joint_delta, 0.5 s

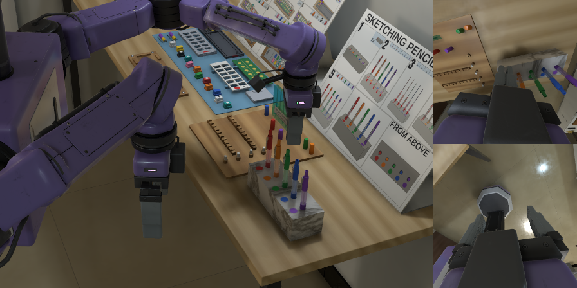R joints 155 59 55 130 -16 -110 96, 341 -202 246, 0 0 -100, 0 -100 0, 94. L joints 100 38 82 78 -45 -107 76, 589 201 118, -1 -5 -100, 3 -100 5, 6. Torso joints 650. Base. Camera 442 -1065 953, -1 83 -56, 100 2 2

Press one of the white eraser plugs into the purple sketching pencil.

R501500500499501499500500 L545267503316578429587502 B500500500
